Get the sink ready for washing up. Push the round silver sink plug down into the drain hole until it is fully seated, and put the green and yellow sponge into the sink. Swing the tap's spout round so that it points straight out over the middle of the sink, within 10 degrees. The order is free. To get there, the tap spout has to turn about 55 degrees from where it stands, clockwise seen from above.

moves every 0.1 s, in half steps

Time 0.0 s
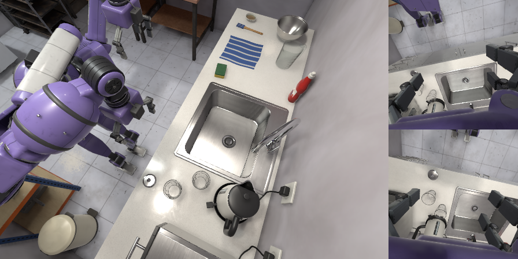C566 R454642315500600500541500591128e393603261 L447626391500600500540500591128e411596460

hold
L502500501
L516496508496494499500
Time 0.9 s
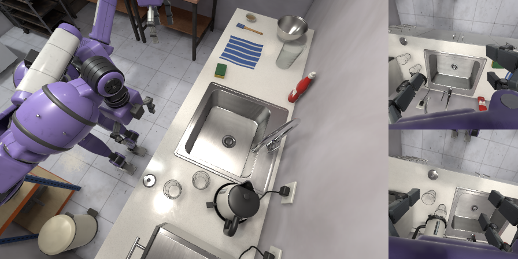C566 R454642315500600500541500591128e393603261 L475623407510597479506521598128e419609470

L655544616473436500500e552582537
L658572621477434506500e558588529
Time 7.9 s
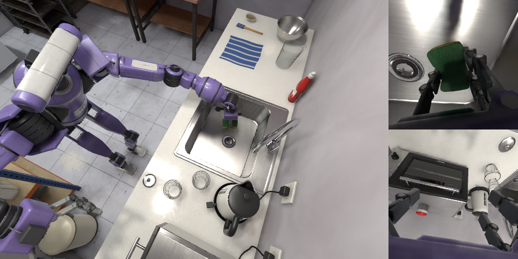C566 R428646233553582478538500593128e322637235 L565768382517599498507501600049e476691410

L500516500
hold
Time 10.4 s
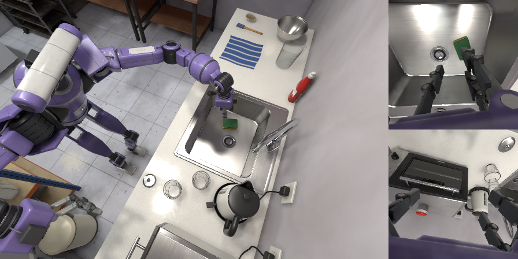C566 R428646233553582479538500593128e322637235 L548720374521598494522501597044e475673435

L430450438500514498500
L427466433500512500500
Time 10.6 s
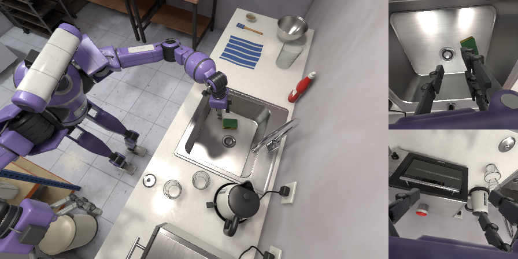C566 R427646233553582478538500593128e322637235 L540714367522597493528501596044e475671436

L425482427498510500500
L424492423498510500500
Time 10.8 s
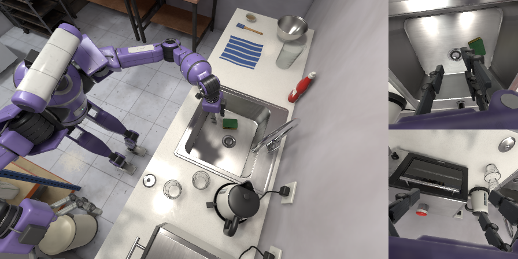C566 R428646233553582478538500593128e322637235 L532712359522597491531501595044e475671435

L422496424500512500500
L423498426500512498500
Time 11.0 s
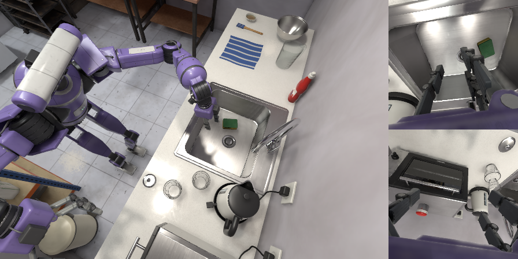C566 R428646233553582478538500593128e322637235 L523711351522597491535501594044e476671432

L425500425498510499500
L425498425498510500500
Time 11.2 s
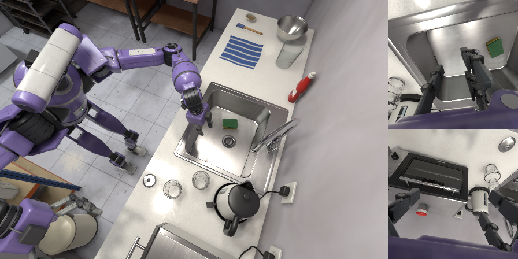C566 R428646233553582478538500593128e322637235 L517711345523597490538501592044e477673428

L425498425498510500500
L425500425500510498500
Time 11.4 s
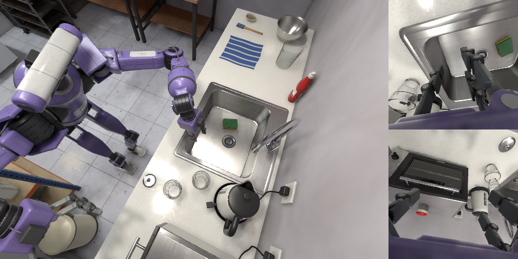C566 R428646233553582478538500593128e322637235 L506711334523597488542501591044e478673422

L425500425500512498500
L425498425498512500500e505514433
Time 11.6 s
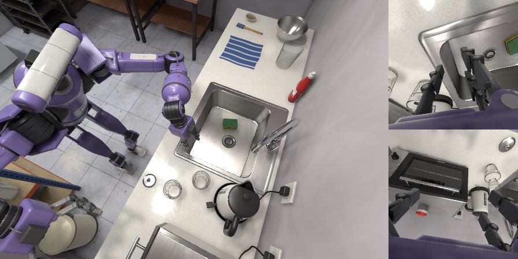C566 R428646233553582478538500593128e322637235 L498711326524596487546501589044e479674415

L423498428498510500500e503508434
L425498427500510498500e503486436
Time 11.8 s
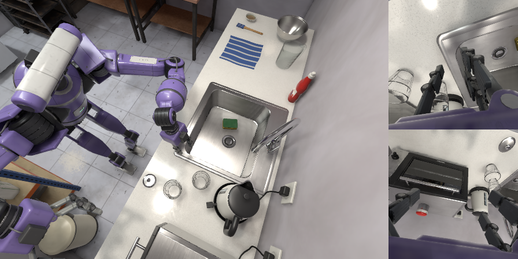C566 R428646233553582478538500593128e322637235 L489711318523596486550501587044e479675407

L425498425500510498500e502478430
L425498425500510498500
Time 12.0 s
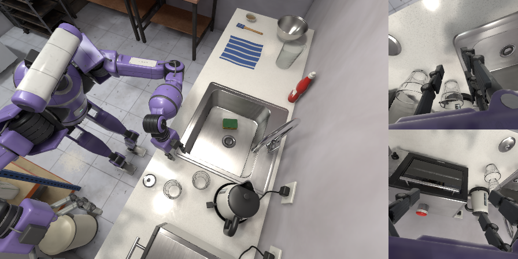C566 R428646233553582478538500593128e322637235 L481710309524596485553500585044e480673399

L425500427498510499500
L425498427498510499500
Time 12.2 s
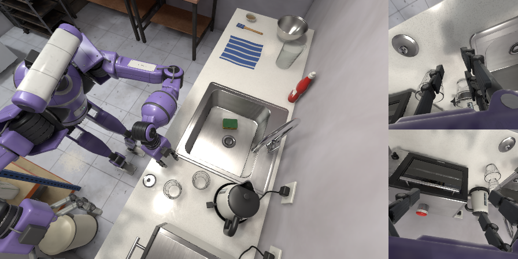C566 R428646233553582478538500593128e322637235 L474710303524596484555500583044e479672390

L423498428500512498500e483476420
L428498431500510498500e483468428
